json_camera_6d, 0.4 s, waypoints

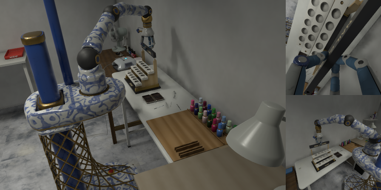R 41 -330 1758, 7 89 45, 94 -20 26, 12, tips 0 -19 147, 5 10 143, -7 9 143. Base. Camera 778, -9 -88 -46
{"arm": {"position": [0.041, -0.330, 1.758], "rotation": [-0.322, -0.408, 0.855, 0.944, -0.202, 0.259], "gripper": 0.012, "thumb": [0.000, -0.019, 0.147], "index": [0.005, 0.010, 0.143], "middle": [-0.007, 0.009, 0.143]}, "base": [0.000, 0.000, 0.000]}

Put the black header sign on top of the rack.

{"arm": {"position": [0.042, -0.324, 1.763], "rotation": [-0.349, -0.390, 0.852, 0.936, -0.175, 0.304], "gripper": 0.000, "thumb": [0.000, 0.000, 0.138], "index": [-0.003, -0.001, 0.136], "middle": [0.002, -0.001, 0.136]}, "base": [0.000, 0.000, 0.000]}
